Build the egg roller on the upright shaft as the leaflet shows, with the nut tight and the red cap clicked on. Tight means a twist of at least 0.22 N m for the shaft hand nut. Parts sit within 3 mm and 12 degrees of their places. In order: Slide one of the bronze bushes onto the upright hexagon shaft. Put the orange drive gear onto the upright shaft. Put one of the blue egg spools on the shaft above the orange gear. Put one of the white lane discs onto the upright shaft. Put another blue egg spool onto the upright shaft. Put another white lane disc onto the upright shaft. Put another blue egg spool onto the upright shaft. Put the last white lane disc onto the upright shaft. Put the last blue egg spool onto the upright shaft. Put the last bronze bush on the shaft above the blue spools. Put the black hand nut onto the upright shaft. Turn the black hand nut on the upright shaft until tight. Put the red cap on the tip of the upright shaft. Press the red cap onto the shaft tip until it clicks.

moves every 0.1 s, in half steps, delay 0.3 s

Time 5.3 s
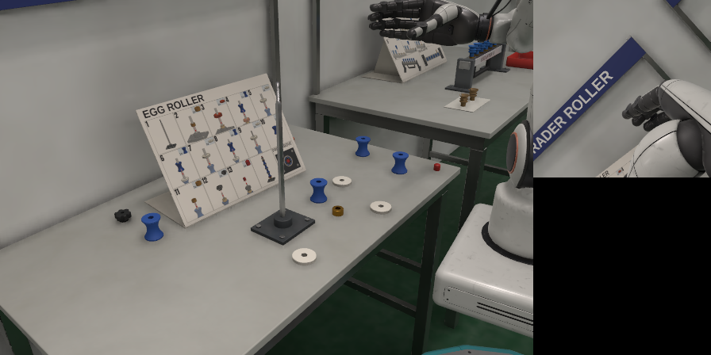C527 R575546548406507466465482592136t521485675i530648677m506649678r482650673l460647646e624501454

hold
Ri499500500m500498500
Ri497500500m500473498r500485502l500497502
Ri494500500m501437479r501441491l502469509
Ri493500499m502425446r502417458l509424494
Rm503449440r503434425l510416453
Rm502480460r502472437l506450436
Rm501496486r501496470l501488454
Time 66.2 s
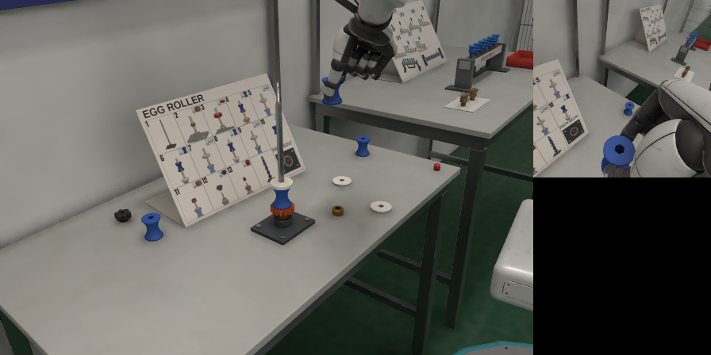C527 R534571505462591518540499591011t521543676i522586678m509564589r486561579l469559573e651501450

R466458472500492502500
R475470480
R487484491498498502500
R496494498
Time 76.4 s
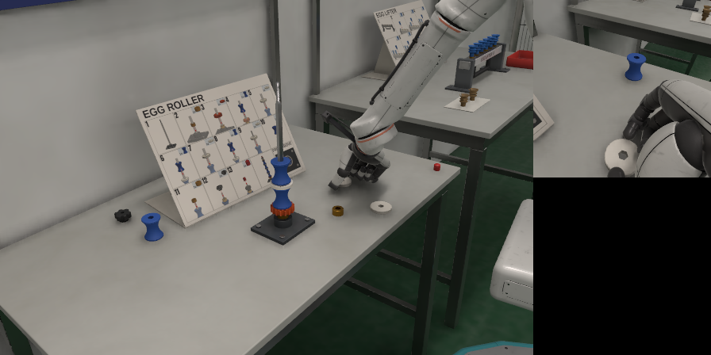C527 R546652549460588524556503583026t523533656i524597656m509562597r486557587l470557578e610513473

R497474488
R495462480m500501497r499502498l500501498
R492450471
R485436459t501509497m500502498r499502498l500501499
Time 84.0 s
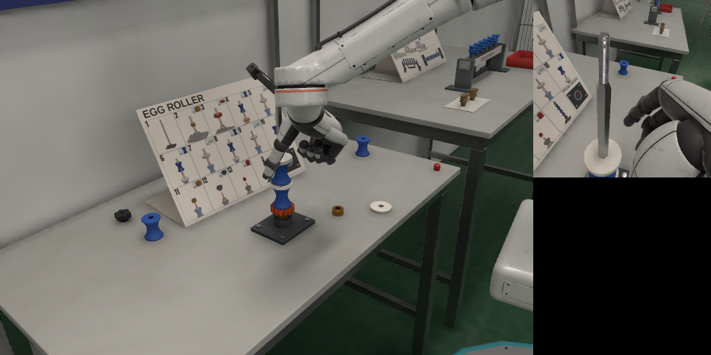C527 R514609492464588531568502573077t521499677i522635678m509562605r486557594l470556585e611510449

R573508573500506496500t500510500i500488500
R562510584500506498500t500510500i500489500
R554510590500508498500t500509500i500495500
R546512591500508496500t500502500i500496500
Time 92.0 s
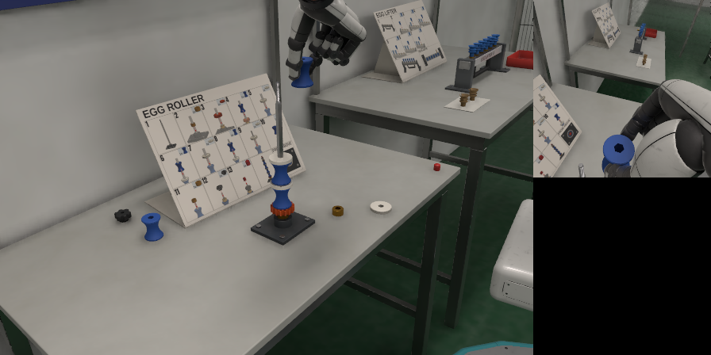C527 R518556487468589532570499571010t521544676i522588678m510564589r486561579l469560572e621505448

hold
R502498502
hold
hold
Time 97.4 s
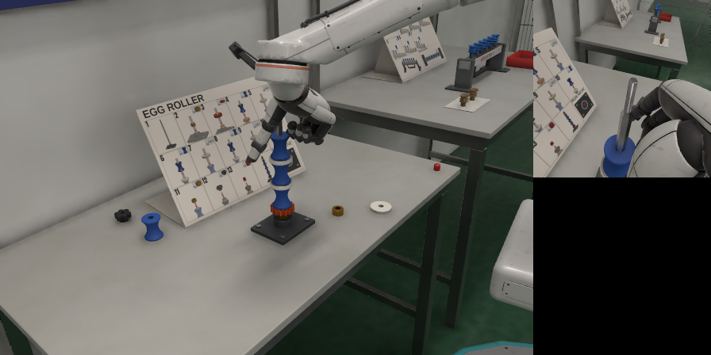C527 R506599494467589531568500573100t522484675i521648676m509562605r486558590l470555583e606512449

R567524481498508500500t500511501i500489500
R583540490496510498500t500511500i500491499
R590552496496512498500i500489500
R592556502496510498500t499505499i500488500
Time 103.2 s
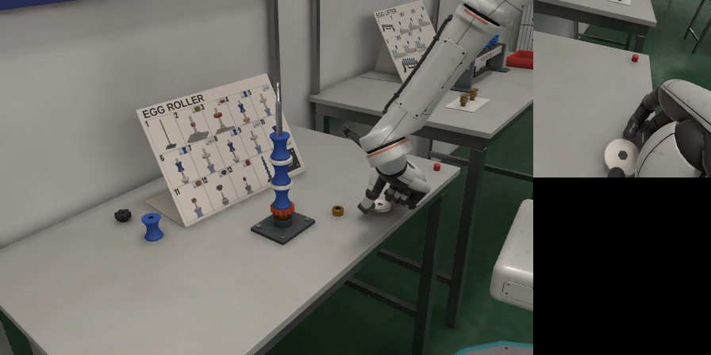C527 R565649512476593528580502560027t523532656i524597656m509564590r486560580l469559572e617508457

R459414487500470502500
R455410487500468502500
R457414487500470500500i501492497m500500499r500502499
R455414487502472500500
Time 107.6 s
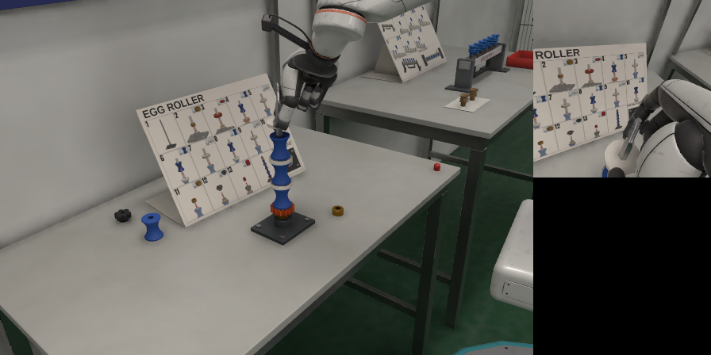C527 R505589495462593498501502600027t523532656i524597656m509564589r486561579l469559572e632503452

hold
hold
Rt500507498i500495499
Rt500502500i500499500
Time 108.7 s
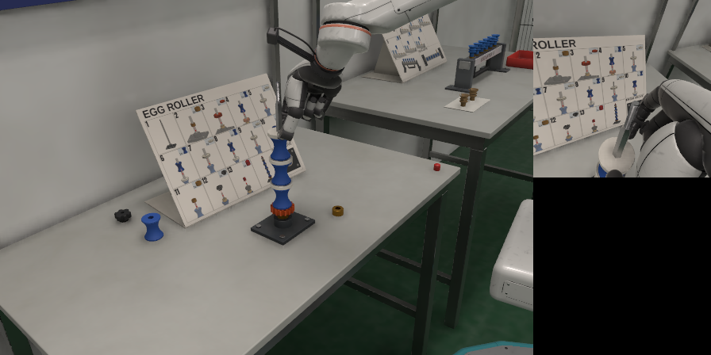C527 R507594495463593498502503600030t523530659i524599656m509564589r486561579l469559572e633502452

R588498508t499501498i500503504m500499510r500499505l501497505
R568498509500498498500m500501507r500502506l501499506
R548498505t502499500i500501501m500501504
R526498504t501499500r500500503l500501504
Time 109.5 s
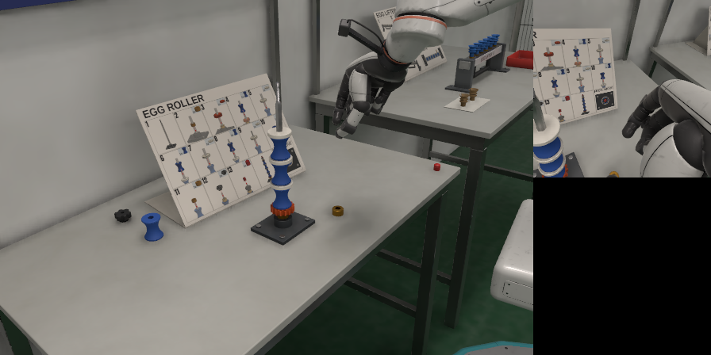C527 R537592495462592498502502600037t521526666i522607667m509562605r486559590l470555583e663502448

Rr500499502 B501504500
B503512500
B506521500
B508529500
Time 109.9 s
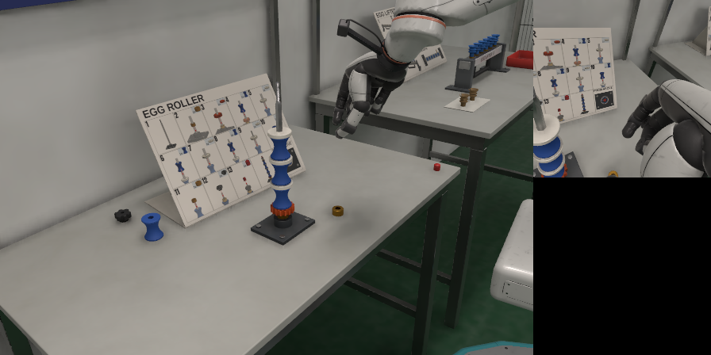C527 R537591495462593499502502600037t521526666i522607667m509562605r486558593l469555584e663502448

B510535500
R500500500 B512541500
B514548500
B515553499
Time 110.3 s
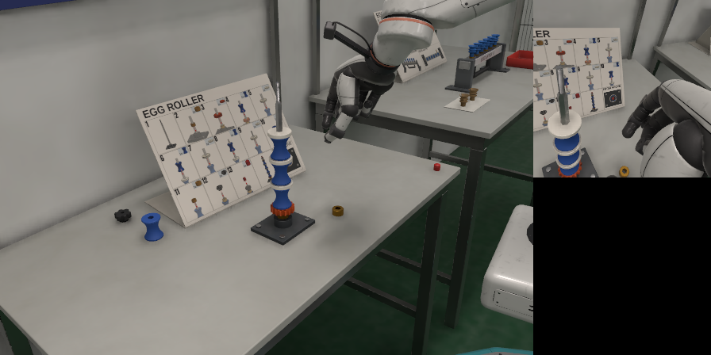C527 R529591488462593498502503600037t521526666i522607667m509562605r486557594l469555584e656502442

B516558499
B517563500
B518566500
B518566500
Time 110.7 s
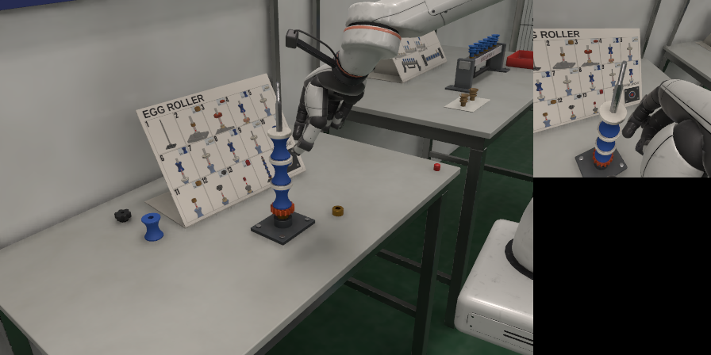C527 R512592474462593498502503600037t521526666i522607667m509562605r486557594l469555584e640502429

B519567500
B519565500
B518565499
B517562499
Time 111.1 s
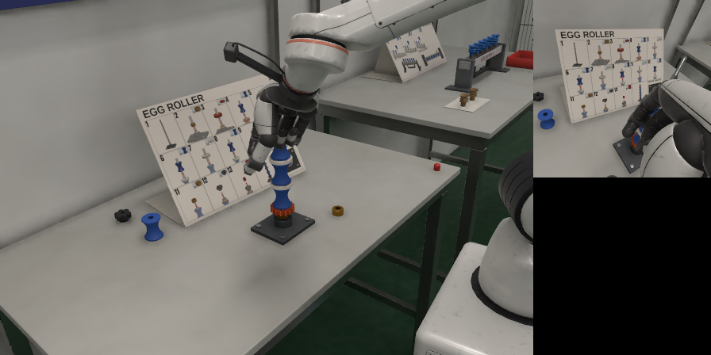C527 R489592454462593499502502600037t521526666i522607667m509562605r486557594l469555584e617502409

B517559500
B515553500
B513548500
B512542500
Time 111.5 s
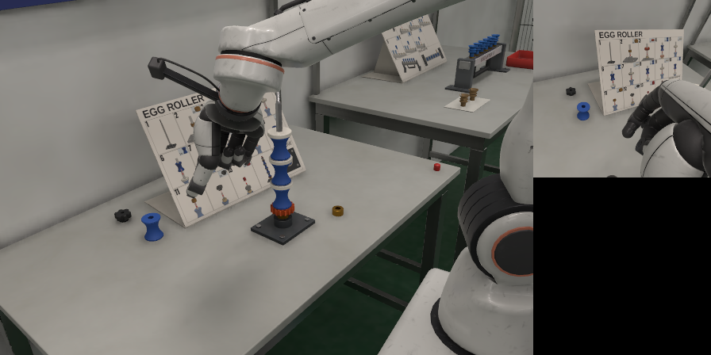C527 R467592435463593499502502600037t521526666i522607667m509562605r486557594l469555584e595502390

B510536500
B508528500
B505519500
B503511500
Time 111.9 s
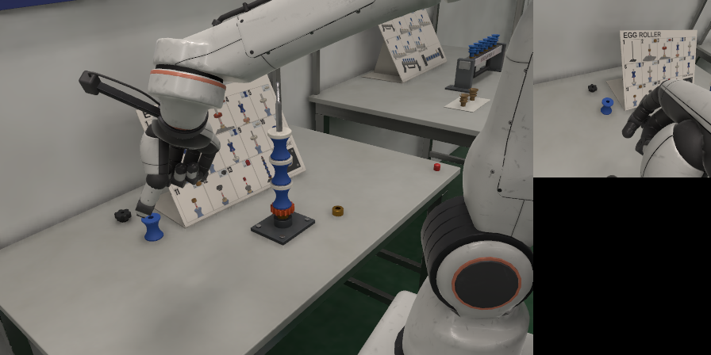C527 R450592421463593499502502600037t521526666i522607667m509562605r486557594l469555584e577502376

hold
hold
hold
hold
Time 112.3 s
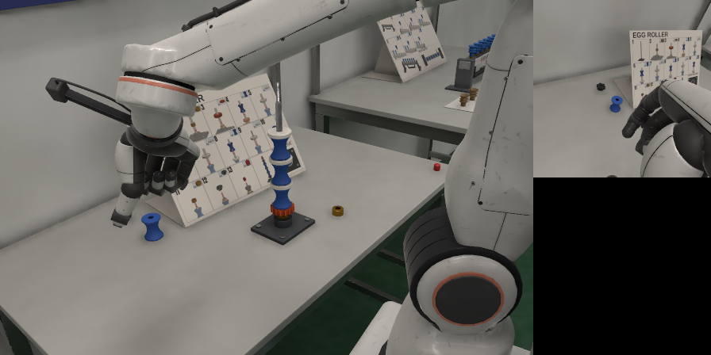C527 R445592416463593499502502600037t521526666i522607667m509562605r486557594l469555584e570502369

hold
Rt500498502i499503503
Rt502490507i498514509
Rt501475510i499528510
Rt494468507i501529506
Rt494474502i502522500
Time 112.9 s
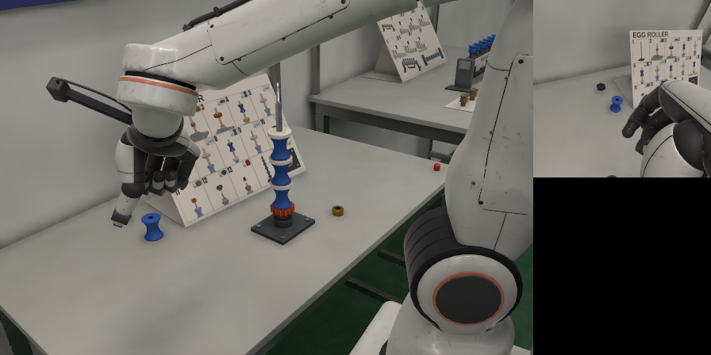C527 R445592417462593499502502600038t521526666i522607667m509562605r486557594l469555584e570502369

Rt501485499i501511498
hold
hold
R501508516500508500500t501501500i500499500
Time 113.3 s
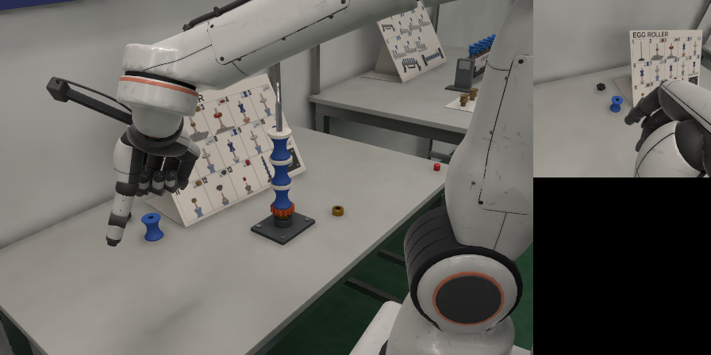C527 R445592417462593499502502600091t517490676i521644678m509562605r486557594l469555584e570502369

R500518532500516502500t500506501i500494501
R497526544500524502500t500511501i500489501
R497526550502532502500t500515501i500486501
R494528554502536502500t500512500i500486500
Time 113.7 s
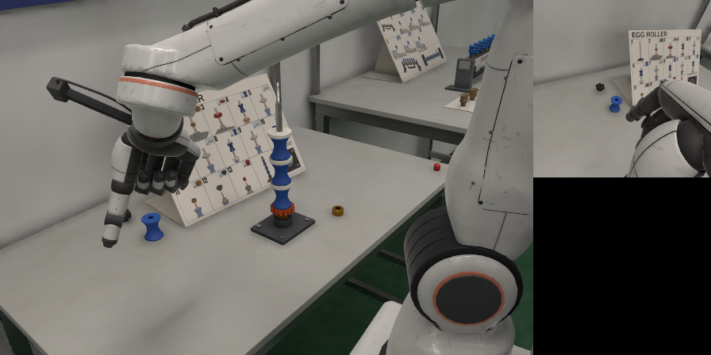C527 R445592417462593499503502600099t521485675i521648676m509562605r486557594l469555584e569501369

R492528554502536502500t500511500i500487500
R492528554502536502500t500512500i500487500
R490528553504536502500t500512500i500487500
R486530553504536500500t500511500i500487500
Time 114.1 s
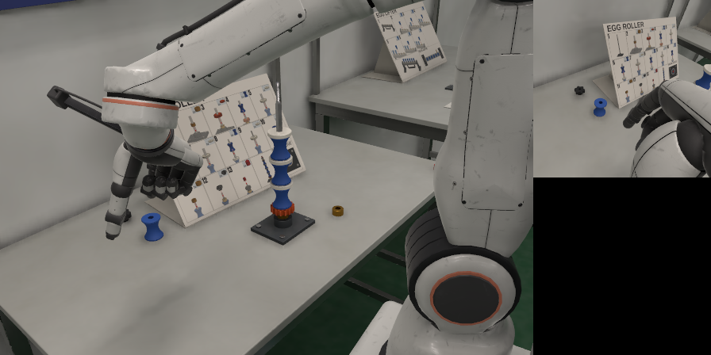C527 R444598429462592508527503596073t522502677i521630678m509562605r486557594l469555584e557501371

R484530551502536500500t500510500i500489500
R484532551502536502500t500510500i500495500
R484532551504534502500t500499500
R484530553504534502500t500504499i500493499m500500498r500500498l501501499
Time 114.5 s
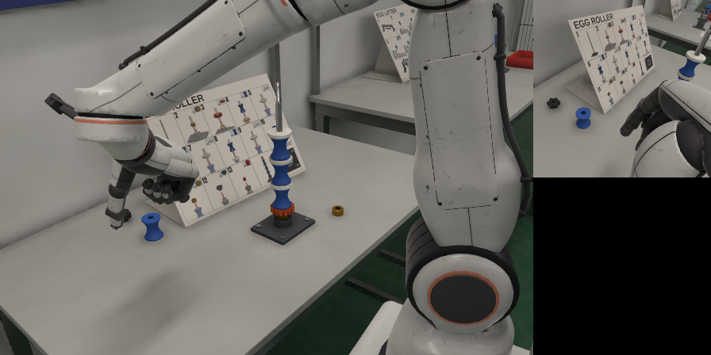C527 R441604441465592519552502586050t521516677i521613678m509562605r486557594l469555584e541502376

R484530555504536502500t500503500i500499500m500500501r499500500l501500500
R486530555504536500500t500505500i500497500m499500500
R486532555502534500500t500502500i500503500m500500501r500500501
R488530555502534502500
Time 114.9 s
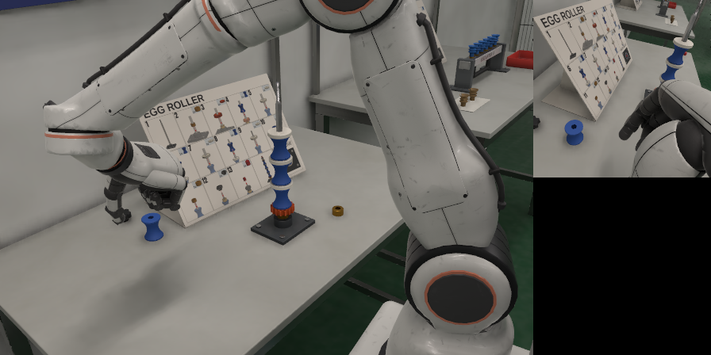C527 R437612453470591530573501568041t522522677i522606678m509562605r486557593l470555584e523508382

R488532555504534502500i500502500
R488534555504534500500
R486534555504534500500
R489534549504532502500
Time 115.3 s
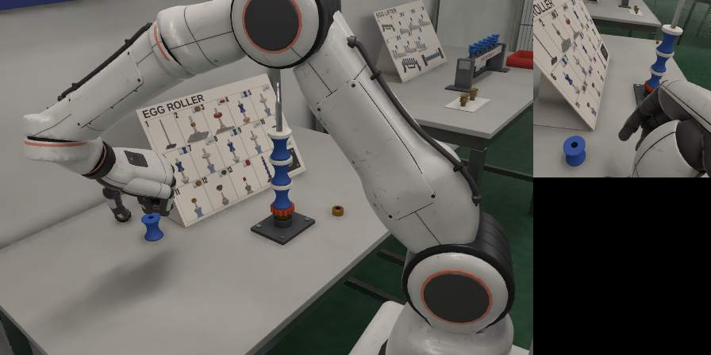C527 R434619466480590538589501545036t521527676i522606677m509562605r486557594l470555584e507519390

R491536541504526502500
R496532532502518500500
R498528522502510500500
R499516512
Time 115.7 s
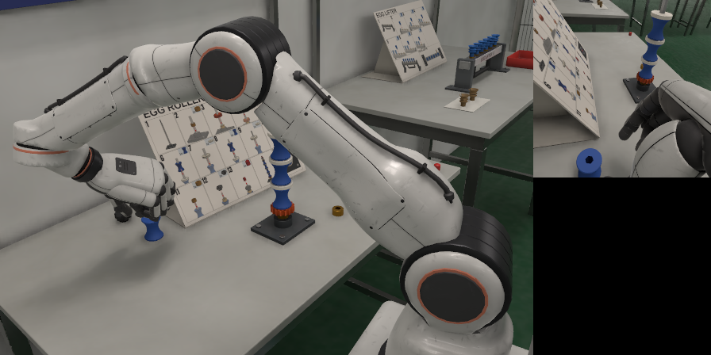C527 R432627478491589544598500520036t521527676i522607678m509562605r486557594l470555584e494534400

hold
hold
hold
hold
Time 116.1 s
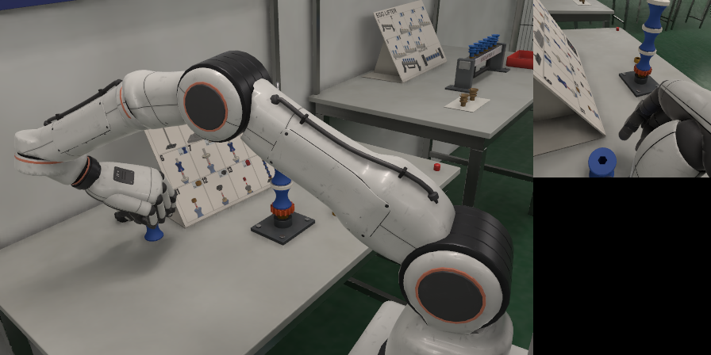C527 R431633484496589546599499510036t521527676i522607678m509562605r486557594l470555584e489544405

hold
hold
R502496498
hold
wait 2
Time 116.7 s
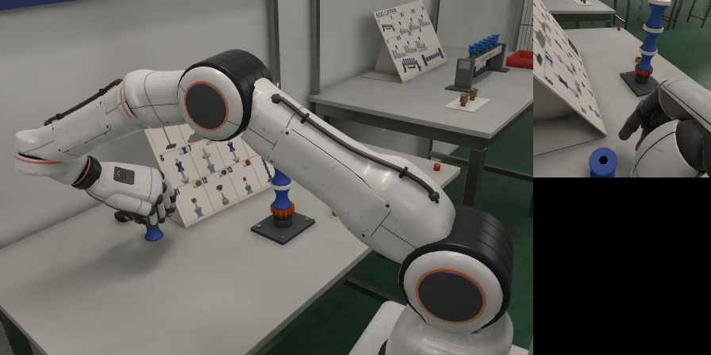C527 R431633484495589546599500511036t521527676i522607678m509562605r486557594l470555584e489543405

R501522510
R499544520
R498548522
R499534518t500503500i500499500
R499520512t500508500i500493500
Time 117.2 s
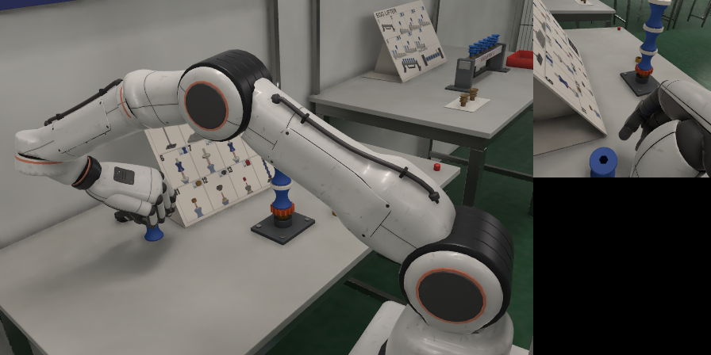C527 R431634484495589546599500511036t521527676i522607678m509562605r486557594l470555584e489544405

R502512506t500512500i500489500
Rt500511500i500490500
R502498500t500503500i500497500
Rt500502500i500497500
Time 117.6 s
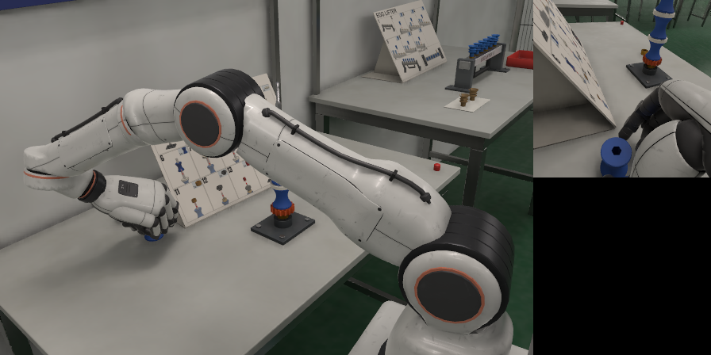C527 R430643488496589546599499511032t521530676i522605678m509562605r486557594l470555584e486551408

R502500500t500502500i499497500
Rt500503500
Rt500504500i500496500
Rt500504500i500496500
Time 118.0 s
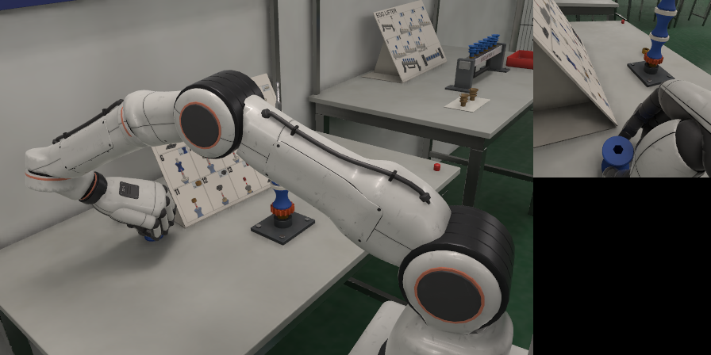C527 R430643489495589546599500511018t522539676i522596678m509562605r486557594l470555584e486551408

Ri500496500
Rt500503500i500496500
Rt500502499i500498499
Rt500509497i501491497m500500497r500500497l500501498
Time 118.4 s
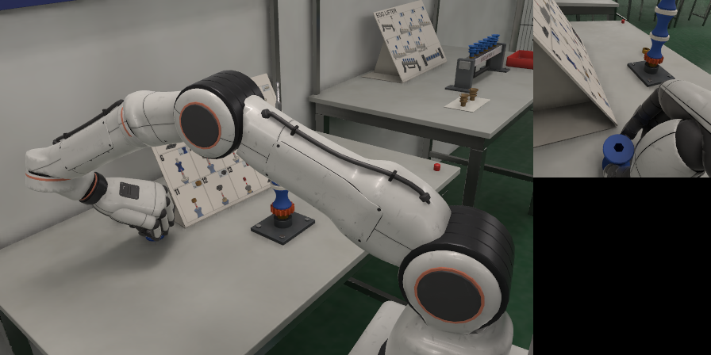C527 R430644489495589546599500511011t522544677i522591678m509562605r486557594l470555584e486551408

R506490498t501515495i502485495m500499495r500500496l501500496
R512480497t501517495i502483495m500500495r500500496l501501496
R524464496m500500495r500500496l501501496
R539452493m500500496r500500496l501501496
R553436490m500500496r500501496
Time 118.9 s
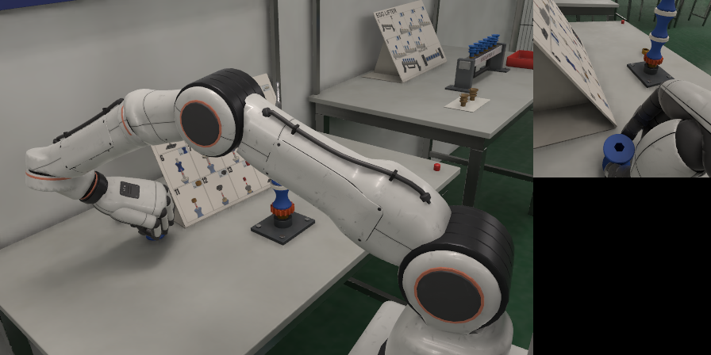C527 R431642488495589546599500511009t522546676i522590677m509561601r486557590l470556581e487550408

R565428486498498500500m500500496r500501496l500501497
R571424487498496500500m500500496r500501496l500501497
R571426487500496498500m500500496r499501496l500501497
R569426487500496498500m500501496r499501497l500501497
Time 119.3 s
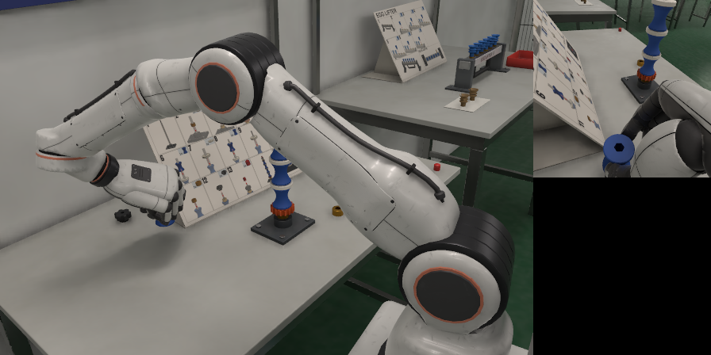C527 R440631487494589546599500512009t521546676i522589677m509562596r486558585l470557577e493538405

R571426487500496498500
R573428489498496498500m500502498r500502498l500501499
R573430489498496498500
R575426489500494498500
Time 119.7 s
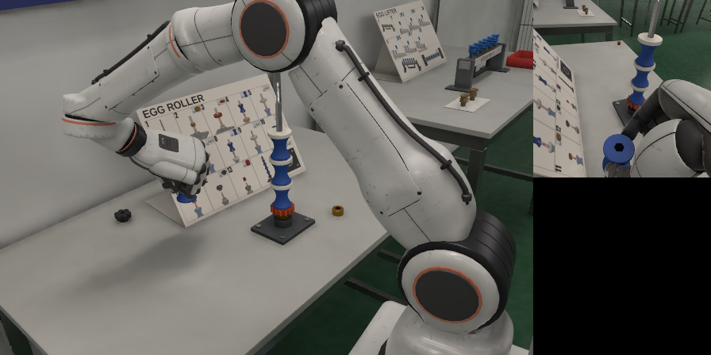C527 R453617484492589546599501516009t521546676i522589677m509562591r486558581l470558573e509521399

R575428491500492498500
R573428493500492498500
R575426495500492496500
R575426495500490496500
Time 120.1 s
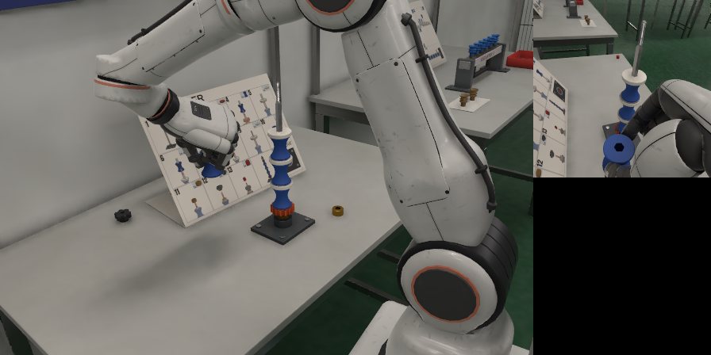C527 R470599482489589545597501522010t521546676i522589677m510564589r486560580l469559572e526509391

R572428497500488498500
R572426499500488498500
R572424499500488498500
R570422501500486498500
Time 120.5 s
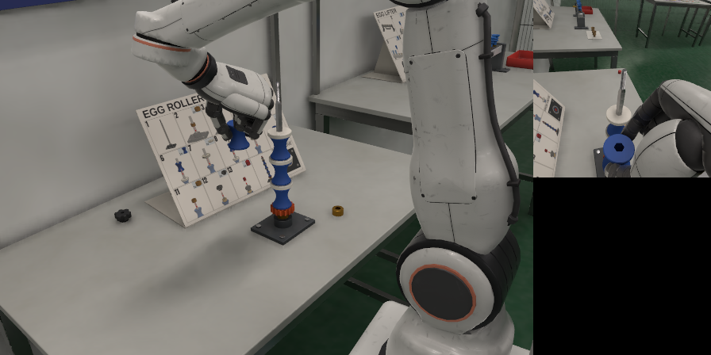C527 R484586481486589544596501529010t521546676i522589677m510564589r486560580l469559572e544502381

R568424503500486498500
R562428504500486498500
R554436504502488498500
R542448505502494498500
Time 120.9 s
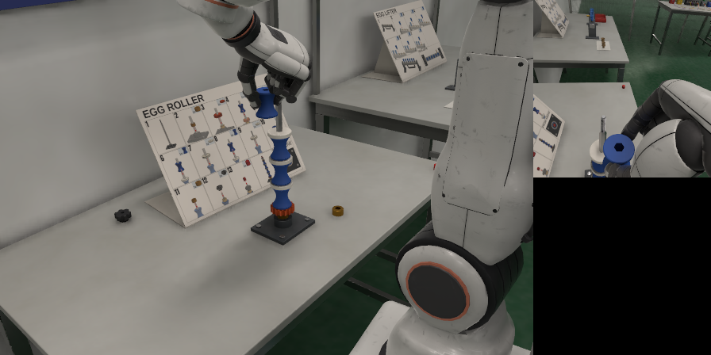C527 R501567481480589541591501541010t521546676i522589677m510564589r486560580l469559572e560501369

R530462504500498500500
R514482503
hold
hold
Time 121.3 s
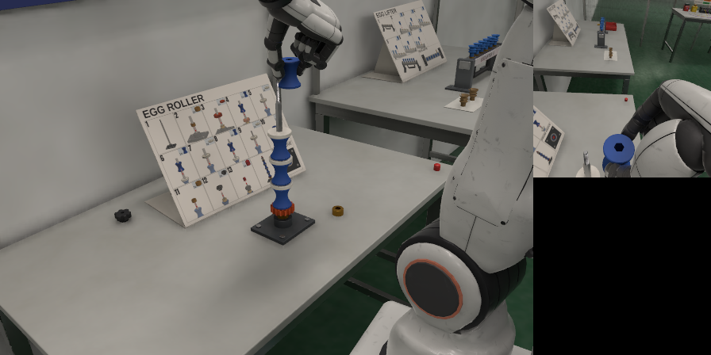C527 R511556481477589540587500549010t521546676i522589677m510564589r486560580l469559572e568502360

hold
Rt503516495r499501499
R500498500
R491498515
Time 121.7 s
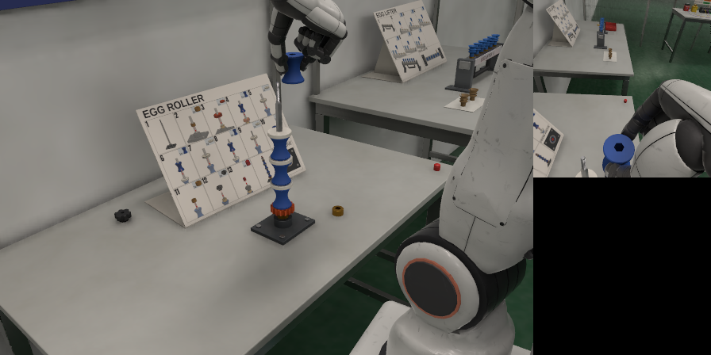C527 R513553482477589540587501549010t521546676i522589677m510564589r486560580l469559572e568502359

R475500540
R468502554500502500500
R471504548
R480506535502502500500
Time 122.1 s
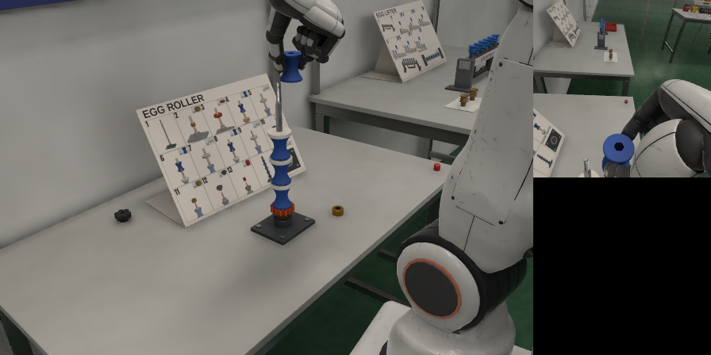C527 R511553484477589540587500548010t522546676i522589677m510564589r485561579l469559572e567502360

R491508517
R498510506
R500514500
R500522498
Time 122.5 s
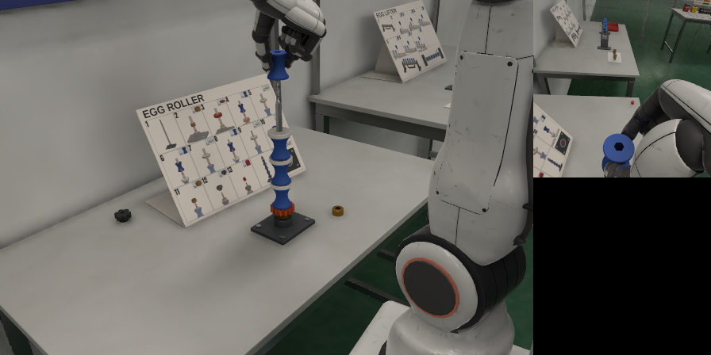C527 R505555494479589540588500547010t523546676i522589677m510564589r485561579l469559572e559501369

R500528498
R500530500t501516496
R502532500
R502532500
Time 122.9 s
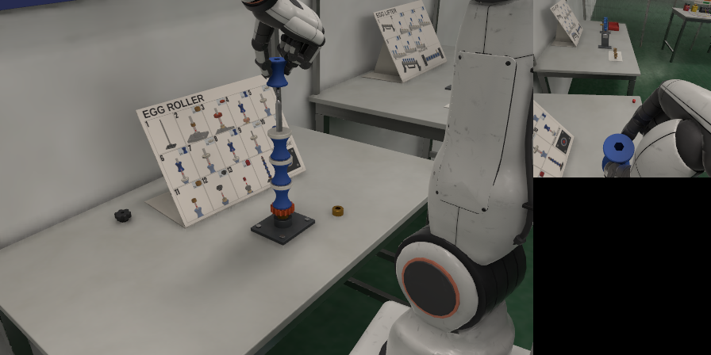C527 R505559494478589540588500547010t523546676i522589677m510564589r485561579l469559572e559501370

R502532498
R500536498
R500548498
R500552500
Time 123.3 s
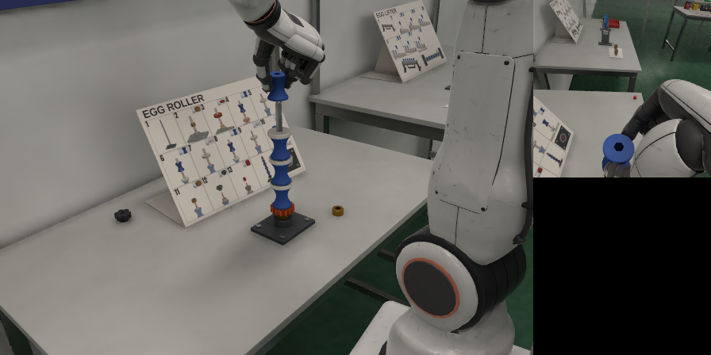C527 R505566494478589541588500547010t522546676i522589677m510564589r485561579l469559572e558501370

R500546500
R500530498
R502512498
hold
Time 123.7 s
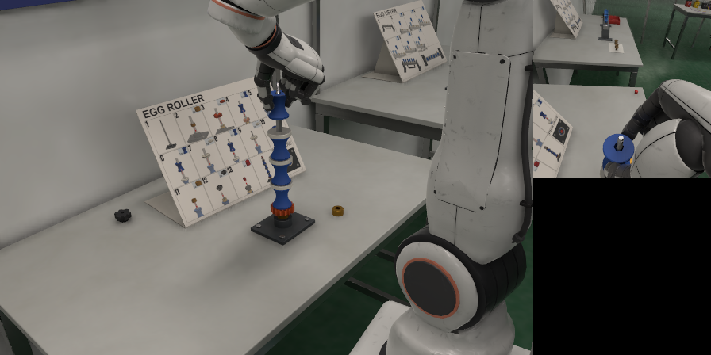C527 R505577494478589541588500547010t522546676i522589677m510564589r485561579l469559572e557501371

R500498500
hold
R500506500
R500516500
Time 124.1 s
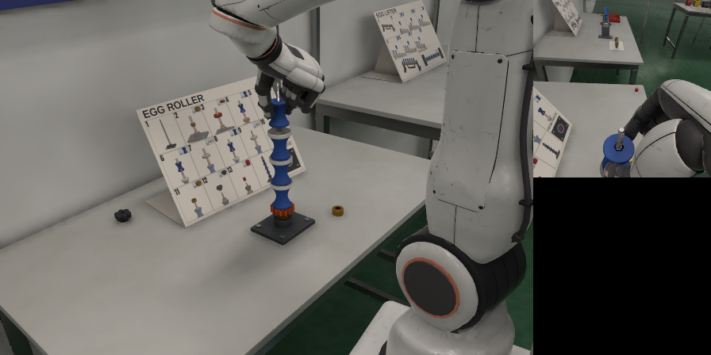C527 R505580494478589541588500547010t522546676i522589677m510564589r485561579l469559572e557501372

R500520500
R502514500
R502508500
hold
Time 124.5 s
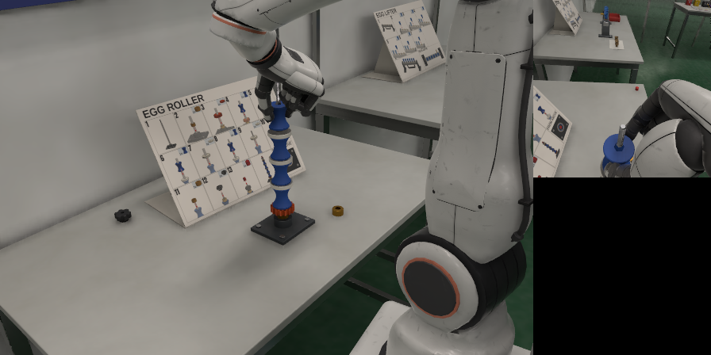C527 R505582494478589541588500547010t522546676i522590677m510564589r485561579l469559572e556501373

hold
R500500500t501512497i502488497
Rt500504499i500496499
Rt500499500i500501500
R502498498500498500500t500499500i500501500
R511496487500492500500t500498500i500501500
R522492473500486500500t500498500i500502500
